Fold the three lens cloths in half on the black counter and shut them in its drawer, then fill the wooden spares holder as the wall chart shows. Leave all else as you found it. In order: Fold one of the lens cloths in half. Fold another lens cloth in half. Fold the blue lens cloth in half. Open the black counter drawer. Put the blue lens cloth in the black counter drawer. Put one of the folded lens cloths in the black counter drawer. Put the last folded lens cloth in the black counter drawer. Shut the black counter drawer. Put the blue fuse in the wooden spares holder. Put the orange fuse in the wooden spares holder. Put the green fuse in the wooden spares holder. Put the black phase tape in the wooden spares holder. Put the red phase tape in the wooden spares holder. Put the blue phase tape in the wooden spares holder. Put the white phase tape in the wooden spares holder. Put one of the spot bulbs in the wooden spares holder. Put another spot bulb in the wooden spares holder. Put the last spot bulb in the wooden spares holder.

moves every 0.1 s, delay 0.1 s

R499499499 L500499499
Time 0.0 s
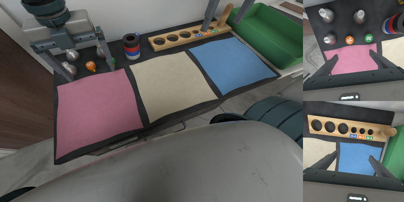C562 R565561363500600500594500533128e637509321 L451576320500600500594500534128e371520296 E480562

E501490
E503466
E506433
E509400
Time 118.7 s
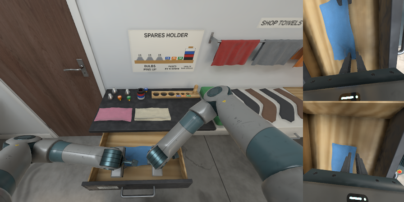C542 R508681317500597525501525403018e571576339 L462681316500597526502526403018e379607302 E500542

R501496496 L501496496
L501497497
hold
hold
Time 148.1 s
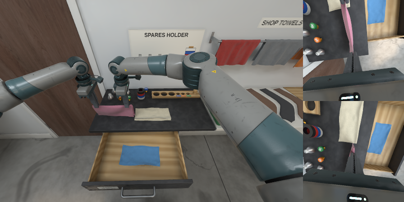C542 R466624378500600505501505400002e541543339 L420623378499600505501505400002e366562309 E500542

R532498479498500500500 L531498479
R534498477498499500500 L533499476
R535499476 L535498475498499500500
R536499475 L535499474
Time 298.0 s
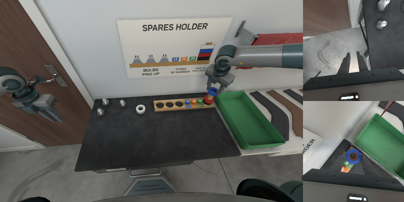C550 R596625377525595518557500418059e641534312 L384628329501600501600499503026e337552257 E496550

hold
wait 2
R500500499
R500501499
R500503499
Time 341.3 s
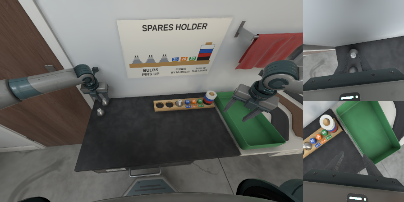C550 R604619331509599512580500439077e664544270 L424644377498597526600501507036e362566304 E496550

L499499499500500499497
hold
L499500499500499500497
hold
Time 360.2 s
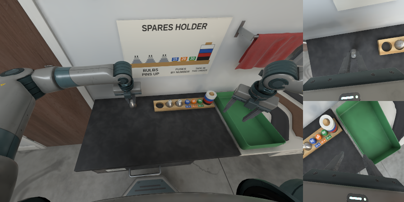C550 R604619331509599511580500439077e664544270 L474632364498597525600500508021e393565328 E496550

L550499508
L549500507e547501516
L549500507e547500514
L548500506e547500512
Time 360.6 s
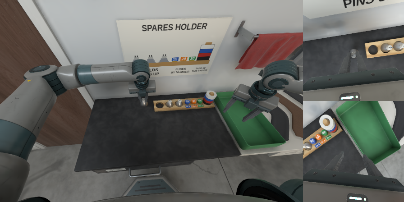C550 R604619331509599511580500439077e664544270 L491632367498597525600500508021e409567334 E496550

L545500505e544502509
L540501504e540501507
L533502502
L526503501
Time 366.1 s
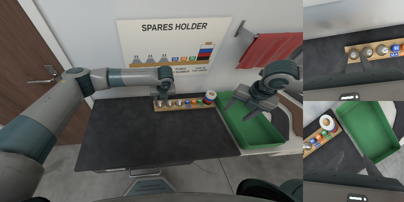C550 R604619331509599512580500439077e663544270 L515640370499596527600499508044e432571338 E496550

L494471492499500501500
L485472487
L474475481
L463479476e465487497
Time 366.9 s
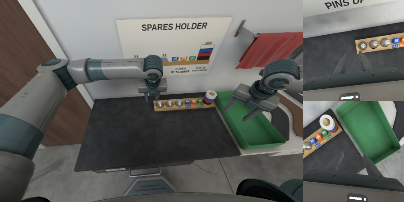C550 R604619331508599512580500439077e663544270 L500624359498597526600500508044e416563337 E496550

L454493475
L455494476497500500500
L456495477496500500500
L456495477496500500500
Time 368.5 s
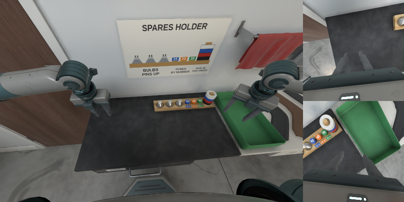C550 R604619331508599512580500439077e664544270 L442619333499599515600500507044e361559304 E496550

hold
hold
hold
hold
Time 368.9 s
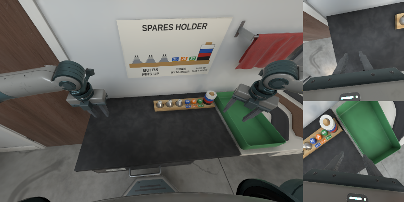C550 R604619331509599511580500439077e664544270 L440619332499599514600500507044e359559302 E496550

L499499499
hold
hold
hold
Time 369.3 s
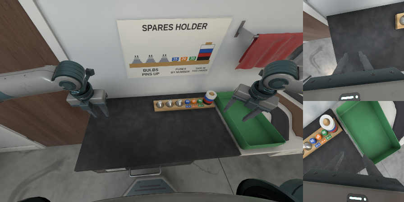C550 R604619331509599512580500439077e664544270 L440619332499599514600500507044e359559302 E496550

hold
hold
hold
hold
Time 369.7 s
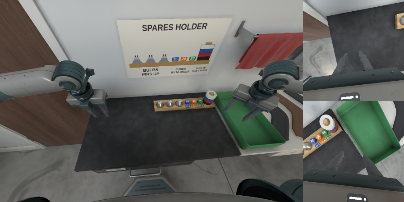C550 R604619331509599512580500439077e664544270 L440619332499599514600500507044e359559302 E496550

done
